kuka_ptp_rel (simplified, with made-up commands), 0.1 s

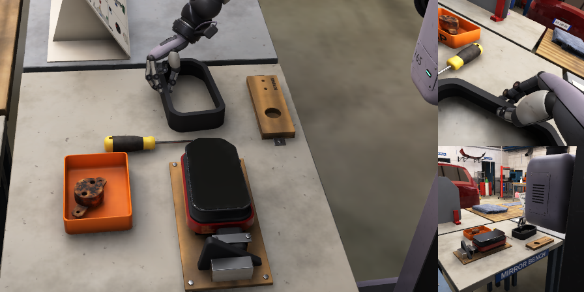R joints 100 64 30 77 18 -20 -67, 513 -338 42, 1 47 -88, 100 -3 0, 5, tips 13 29 105, 22 46 106, 6 47 105, -9 35 49. Torso joints 810. Base. Camera 665 871 969, -17 -73 -67, -98 18 6

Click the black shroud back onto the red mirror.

PTP_REL {A1 4.78, A2 0.24, A3 -3.56, A4 1.89, A5 -1.69, A6 0.17, A7 2.37}
GRIP(0.0)
SET_ring({ring_x 0.0, ring_y 0.8, ring_z -1.6})
